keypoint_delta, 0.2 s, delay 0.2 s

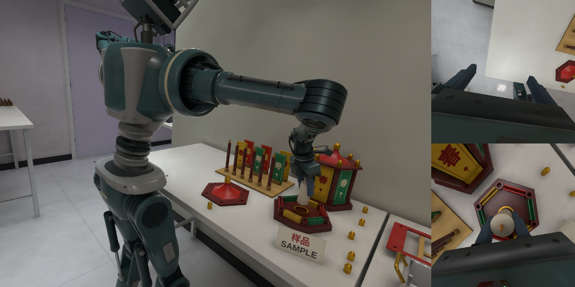R 361 351 741, 28 95 9, 27 1 -96, 39. L -260 83 1294, 1 100 0, 72 -1 -70, 110. Base. Camera 463, 2 27 96, 100 -9 0

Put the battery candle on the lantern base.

R500509500503500490498500509 L500500500 B500500500
